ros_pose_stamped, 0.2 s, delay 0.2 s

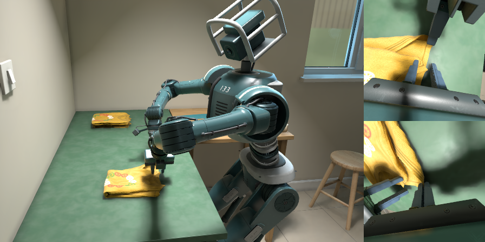R 352 -91 24, -2 39 -92, 3 -92 -40, 3. L 354 -20 23, 2 -51 -86, -100 -4 0, 29. Base. Camera 436 1079 616, -15 -93 -33, -99 15 3
right_pose: {position: {x: 0.3519, y: -0.0912, z: 0.0241}, orientation: {x: -0.979, y: -0.017, z: 0.008, w: 0.202}}
right_gripper: {position: 0.0025}
left_pose: {position: {x: 0.3536, y: -0.0202, z: 0.0232}, orientation: {x: 0.697, y: -0.668, z: 0.188, w: 0.182}}
left_gripper: {position: 0.0292}
base: {forward: 0.0000, left: 0.0000, turn_left: 0.000}

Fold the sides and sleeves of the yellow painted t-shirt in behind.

right_gripper: {position: 0.0032}
left_pose: {position: {x: 0.3536, y: -0.0202, z: 0.0232}, orientation: {x: 0.697, y: -0.667, z: 0.188, w: 0.182}}
left_gripper: {position: 0.0202}
base: {forward: -0.0002, left: 0.0001, turn_left: 0.000}
